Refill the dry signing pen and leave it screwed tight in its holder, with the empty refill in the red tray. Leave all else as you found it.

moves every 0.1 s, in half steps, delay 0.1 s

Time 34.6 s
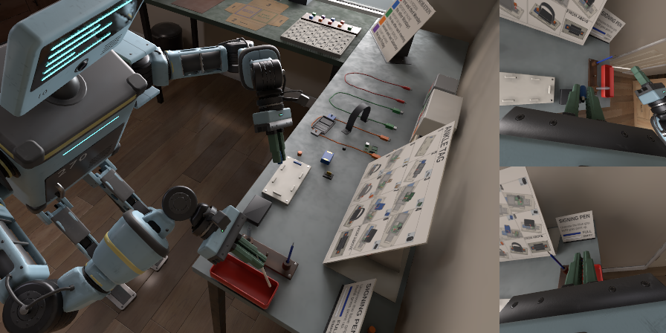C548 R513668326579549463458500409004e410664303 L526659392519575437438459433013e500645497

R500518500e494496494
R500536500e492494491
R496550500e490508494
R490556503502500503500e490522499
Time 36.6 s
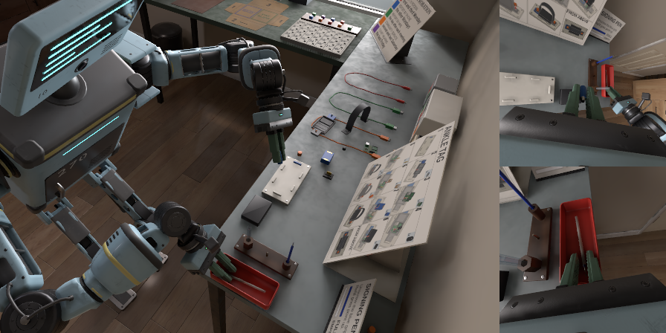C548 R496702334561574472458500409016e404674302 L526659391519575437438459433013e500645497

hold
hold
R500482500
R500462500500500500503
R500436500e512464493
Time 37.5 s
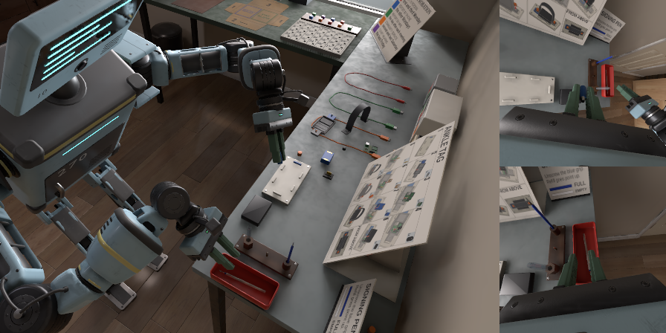C548 R499681335562574474461500408025e408664301 L526659391519575437438459433013e500645497

R580442519499472498500
R591464522499468498500
R590480520500468496503
R572488517500474496500
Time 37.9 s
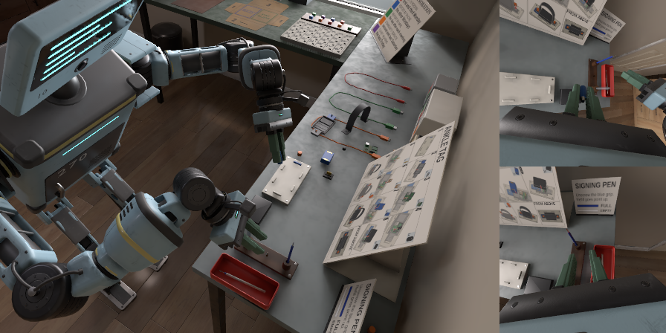C548 R514670338565574485478500403025e417655307 L526659391519576437438459433013e500645497

R548494512500482496500
R525498507
R507500501499498498500
hold
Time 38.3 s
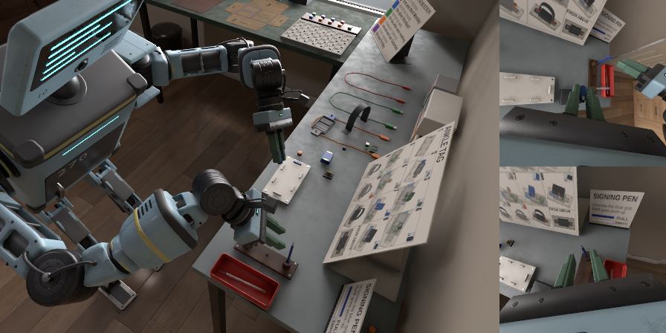C548 R525668341569573494491500400028e421653313 L526659391519575437438459433013e500645497

hold
R509512500500500500496
R518522499500500500490
R527532499
R532536496500500500497
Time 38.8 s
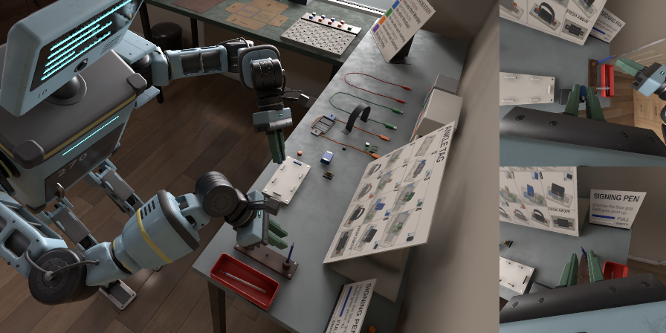C548 R527671341569572494492500400018e422654314 L526659391519575437438459433013e500645497

R529530498
R520520498
R511510499
R504506500
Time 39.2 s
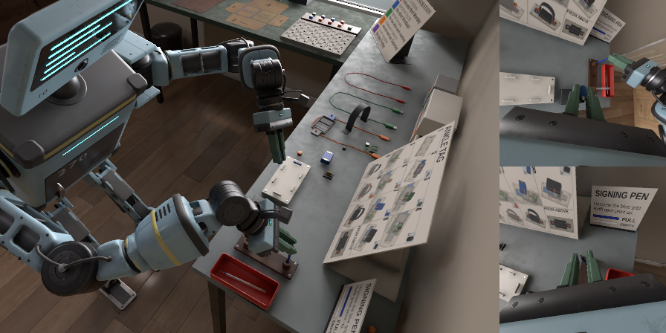C548 R533677341569573494492500400015e424655318 L526659392519576437438459433013e500645497

hold
hold
R500500500500500500485
hold
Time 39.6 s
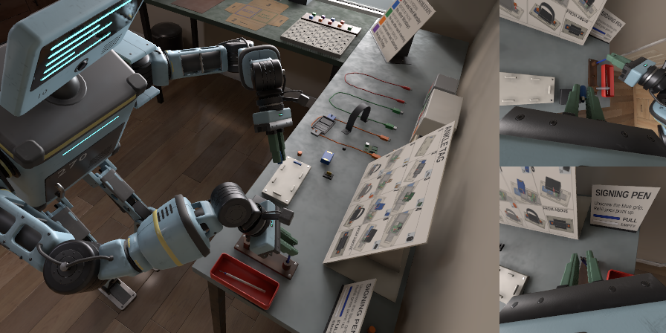C548 R533678341569572494492500400015e425655319 L526659391519575437438459433013e500645497

hold
hold
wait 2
R500490500
R500478500
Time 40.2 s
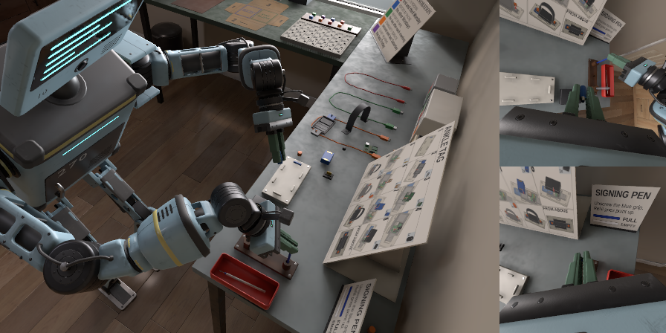C548 R533678341569573494492500400004e425655319 L526659391519575437438459433013e500645497

R500462500
R497450502
R483434510
R465420520
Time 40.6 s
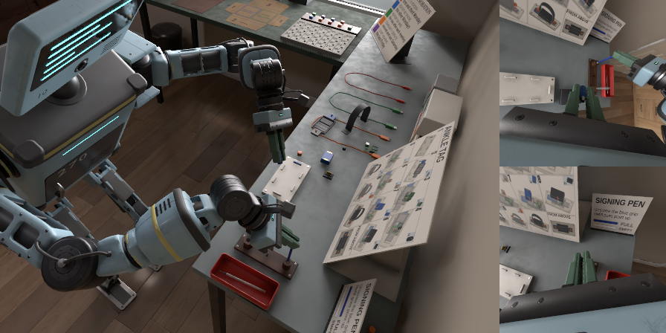C548 R533670341569573494492500400004e425651319 L526659391519575437438459433013e500645497

R446424531
R433436540
R428458543
R428478543
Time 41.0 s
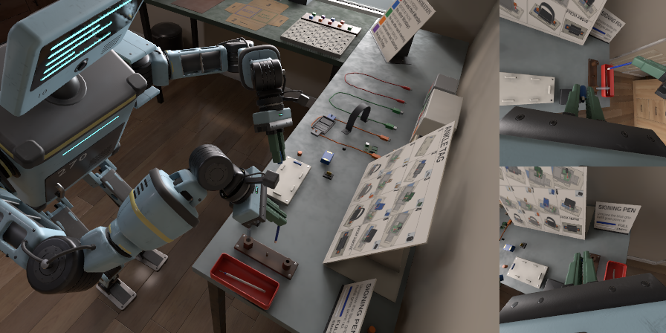C548 R522654347569572494492500400004e423645314 L526659391518575437438459433013e500645497

R441496534
R458504524
R479506512
hold
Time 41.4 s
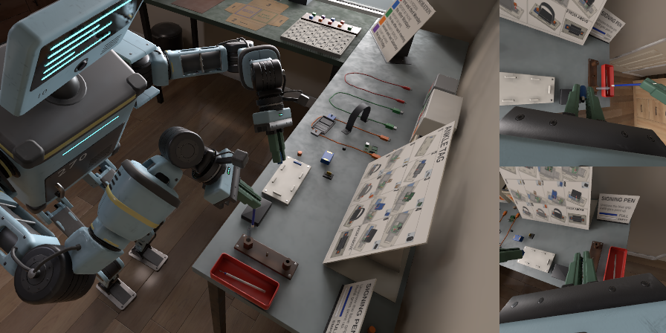C548 R509651354569572494491500400004e420645311 L526659392519575437438459433013e500645497

hold
hold
R501502502
R499506503
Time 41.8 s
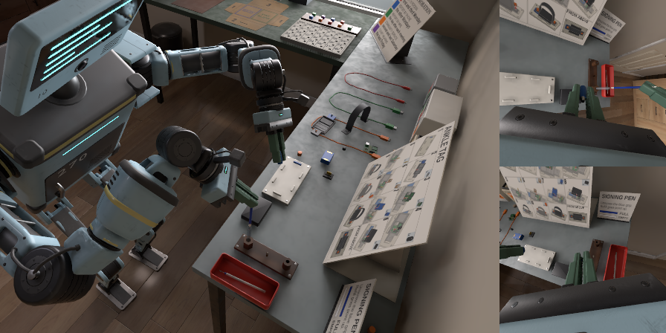C548 R509652355569572494491500400004e420646311 L526659391519575437438459433013e500645497

R499510503
R501508502
hold
R500504500
